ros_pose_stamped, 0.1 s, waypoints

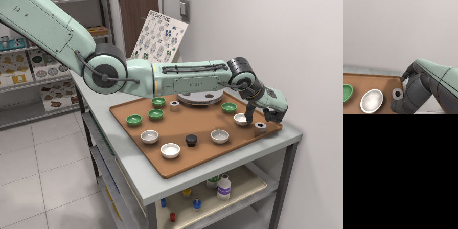R 738 -363 65, 24 24 -94, 76 -64 3, 41, tips 20 15 149, 19 98 150, 8 53 90, -13 49 80. Base. Camera -34 -709 562, 61 61 -51, 69 -72 -3
pose: {position: {x: 0.7381, y: -0.3629, z: 0.0649}, orientation: {x: -0.891, y: -0.418, z: -0.165, w: 0.059}}
gripper: {position: 0.0412}
thumb: {thumb_x: 0.0196, thumb_y: 0.0149, thumb_z: 0.1486}
index: {index_x: 0.0192, index_y: 0.0979, index_z: 0.1501}
middle: {middle_x: 0.0080, middle_y: 0.0525, middle_z: 0.0895}
ring: {ring_x: -0.0135, ring_y: 0.0486, ring_z: 0.0799}
base: {forward: 0.0000, left: 0.0000, turn_left: 0.000}

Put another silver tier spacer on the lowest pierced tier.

pose: {position: {x: 0.7373, y: -0.3629, z: 0.0357}, orientation: {x: -0.891, y: -0.418, z: -0.165, w: 0.059}}
gripper: {position: 0.0246}
thumb: {thumb_x: 0.0197, thumb_y: 0.0278, thumb_z: 0.1487}
index: {index_x: 0.0202, index_y: 0.0850, index_z: 0.1501}
middle: {middle_x: 0.0080, middle_y: 0.0525, middle_z: 0.0896}
ring: {ring_x: -0.0135, ring_y: 0.0485, ring_z: 0.0793}
